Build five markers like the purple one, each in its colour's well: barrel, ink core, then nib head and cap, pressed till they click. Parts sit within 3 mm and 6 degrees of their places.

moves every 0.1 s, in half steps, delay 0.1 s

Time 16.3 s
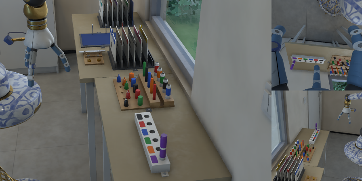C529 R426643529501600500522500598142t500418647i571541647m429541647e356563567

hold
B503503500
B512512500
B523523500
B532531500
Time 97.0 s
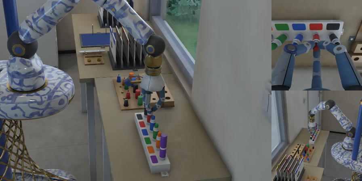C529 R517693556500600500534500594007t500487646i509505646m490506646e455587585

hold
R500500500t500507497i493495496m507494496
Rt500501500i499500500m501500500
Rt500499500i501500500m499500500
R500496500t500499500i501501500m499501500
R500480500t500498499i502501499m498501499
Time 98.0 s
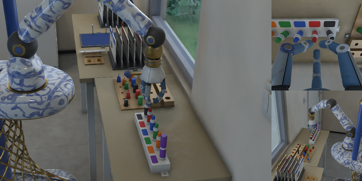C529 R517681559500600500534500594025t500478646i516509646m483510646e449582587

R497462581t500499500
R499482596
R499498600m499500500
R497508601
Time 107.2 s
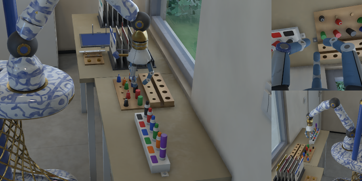C529 R505686597500600499547500588035t500475646i522513647m478513647e439576603

R465512591501510502500e478498539
R466510590501510502500e478500539
R465510591500510500500e480498535
R465510588500510500500e482500534
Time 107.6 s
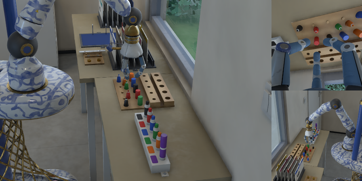C529 R497688617500600499554501584035t500474646i522513647m478513647e434575611

R465512588503508501500e485504535
R465514591503508501500
R465518588500510500500
R468524585500510500500
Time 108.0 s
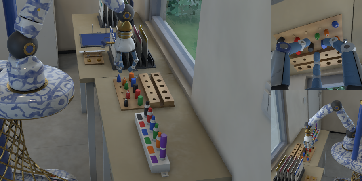C529 R489692640500600500560500580035t500474646i522513647m478513647e430576621

R475536568500508500500
R482542548500508500500
R491536525502506499500
R497526506502504499500
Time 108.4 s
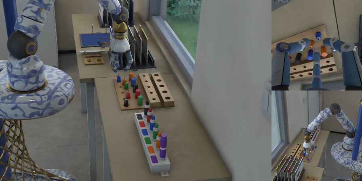C529 R485699651500600499565501576035t500474646i522513647m478513647e430580628

R499514498
hold
R500500500
hold
R500504500t500502501i497498500m503498500
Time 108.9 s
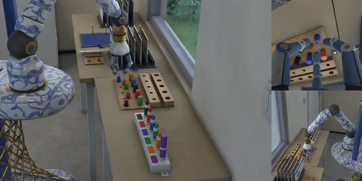C529 R485702652500600500566500575035t500474646i522513647m478513647e432581629

R498522501t500508501i492496500m508495500
R498540501501502502500t500512500i489494500m511494500
R498544501t500508499i494497499m506497499
R498538501t500506497i492495496m508496496
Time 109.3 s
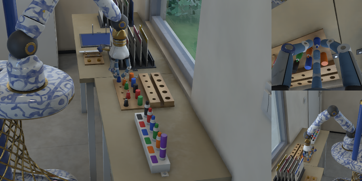C529 R485708652499600500566501575017t500484647i515508647m486508647e434584631

R500522500t500502500i497498500m503498500
Rt500504499i494497498m506496498
Rt500511495i487493493m513492493
Rt500517491i480489487m520488486
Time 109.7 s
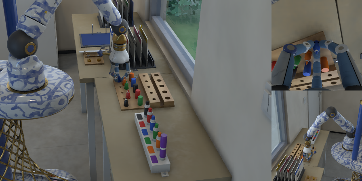C529 R485712652499600500566500575012t500485646i512507646m488507647e437587632

hold
Rt500515492i482490488
R500496500
R500484500500498500500m518487488
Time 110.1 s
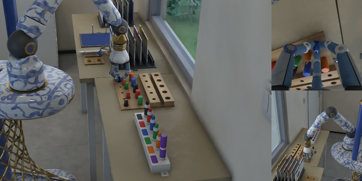C529 R485712652499600500566500575011t500486646i511506646m489507646e436586632

R499468498500494500500
R503446489500494500500
R507430476500494500500
R517430450500492500500
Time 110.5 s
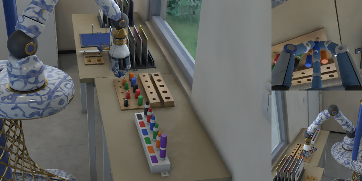C529 R485703650500600500563500577011t500486646i511506645m488507646e434583629

R525438428500492500500i483490489m519487487e486470456
R531452413500492500500
R532464406500492500500
R534472401498492501500
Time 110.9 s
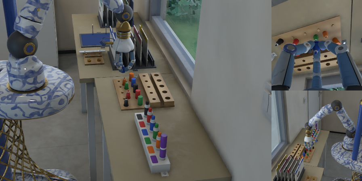C529 R491690631500600501558499581011t500486646i511506645m488507646e430575616

R534478401498492501500
R534482403500492500500
R535486400499492498500
R534490398497492499500t500516491i484491490
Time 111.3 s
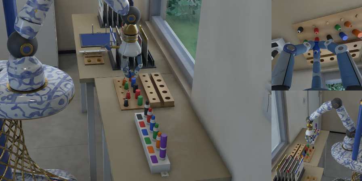C529 R499685608500600501553500585011t500486646i511506645m488507646e434573607

R534490401498492501500
R535490400500492500500
R535490400500492500500e527512470
R535490400499492498500e530516471
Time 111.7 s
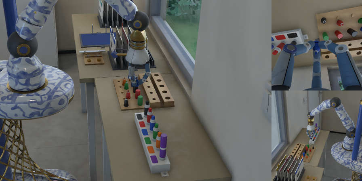C529 R505683588499600500548500588011t500486646i511506645m488507646e438575601

R535490400499492498500e530516466
R533490399500492500500
R534490398499492498500i484490490m518486487
R535492400499492498500
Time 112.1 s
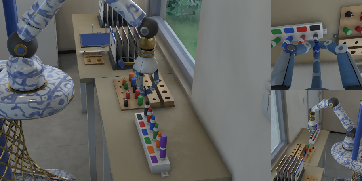C529 R512681566499600500542500591011t500486646i511506645m488507646e445579593

R534496403499492498500
R529508414499492498500
R522520434499494498500
R513526464499496498500
